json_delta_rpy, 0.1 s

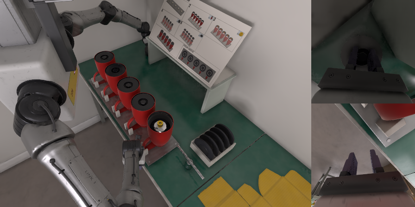R 280 -240 801, 0 0 -100, 99 -15 0, 36. L 520 662 814, 38 -14 -91, -35 -94 0, 28. Base. Camera 309 -595 1691, 12 62 -78, 98 -18 0

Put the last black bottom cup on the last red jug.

{"left": {"grip": 0.00}}
